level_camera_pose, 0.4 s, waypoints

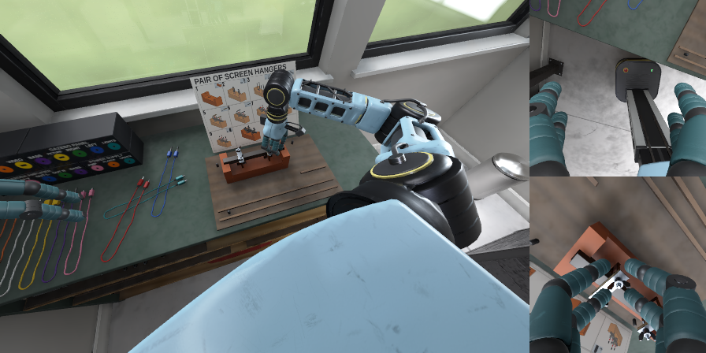R 35 482 416, 0 100 0, -46 0 -89, 13, tips 18 -15 131, 19 15 131, -19 15 131, -19 -15 131. L -342 250 62, 0 100 0, 81 0 59, 112, tips 19 66 131, 19 -66 131, -19 -66 131, -19 66 131. Base. Head -36 58. Camera 629, 0 85 52, 100 0 0
R509620354500600500454500411013t500500500i500500500m500500500r500500500 L414563265500600500581500559112t500500500i500500500m500500500r500500500 B500500500 E500500

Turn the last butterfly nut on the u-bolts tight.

R508624359500600501561501421014t500499499r500500499
